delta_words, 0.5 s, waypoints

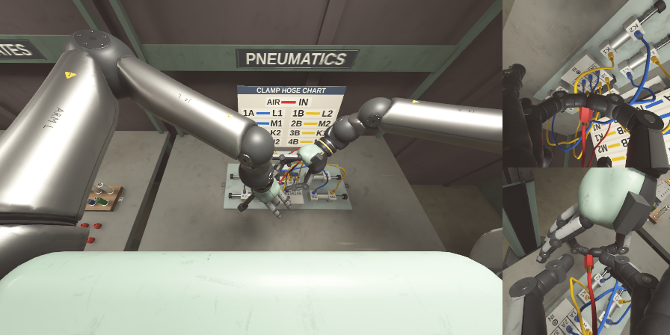R 104 473 247, -71 56 -43, -68 -38 63, 30, tips 0 -24 145, 23 102 129, 0 23 146, -23 38 147. L 57 540 236, 20 96 19, -64 -2 77, 0, tips 0 9 128, 23 -78 145, 0 -6 130, -23 -79 145. Base. Head 0 57. Camera 817, 0 84 54, 100 0 0

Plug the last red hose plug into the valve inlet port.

R left 1 away 1 tipaway 0 open 1t500500500i500500500m500500500r500500500 L right 2 near 1 tipaway 0t500483487i500501500m500526478r500500500 B500500500
